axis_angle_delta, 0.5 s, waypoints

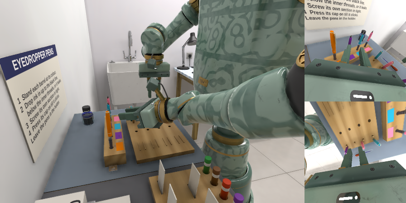R 295 -99 139, 1 0 -100, 99 -11 1, 20. L 416 23 128, 72 -63 -29, -65 -76 1, 26. Base. Camera 451 496 367, -23 -89 -39, -97 25 0

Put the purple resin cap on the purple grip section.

right position: -5.3 -2.7 -3.7; rotation: -0.01 0.04 1.00 13.9
left position: 0.0 0.0 0.0
